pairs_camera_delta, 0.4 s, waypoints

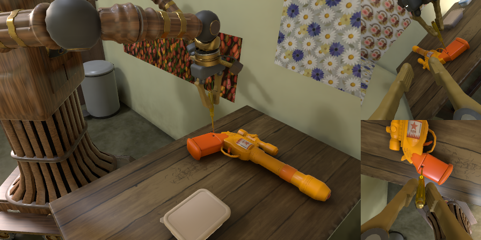R 88 -54 725, 13 82 55, -78 43 -45, 12. L 101 -190 854, 29 71 -63, -89 44 8, 28. Camera 521, -1 -83 -55

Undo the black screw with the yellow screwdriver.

R: position x=+2 y=+6 z=+4 rotation rx=+0.1 ry=-0.4 rz=-0.3 grip=-12 | L: position x=+0 y=+0 z=+0
